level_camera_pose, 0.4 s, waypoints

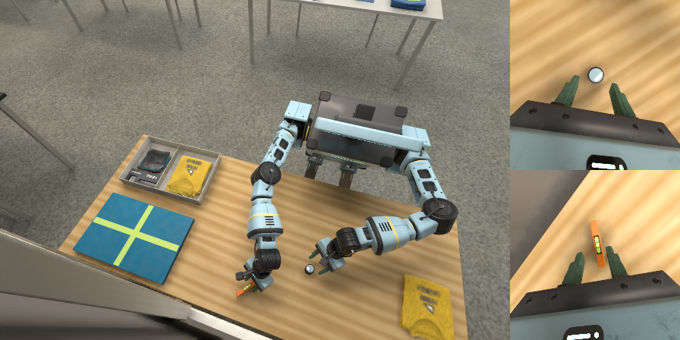R -34 1063 157, -29 93 -22, -59 1 81, 40. L 227 1057 227, -37 91 -18, -44 0 90, 56. Base. Camera 1136, -2 84 54, 100 2 0
R492766289471593478441501581040 L557764307463591482456500590056 B500500500

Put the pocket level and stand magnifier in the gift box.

R490770289471593478442501582037 L555769306463591482456500590063
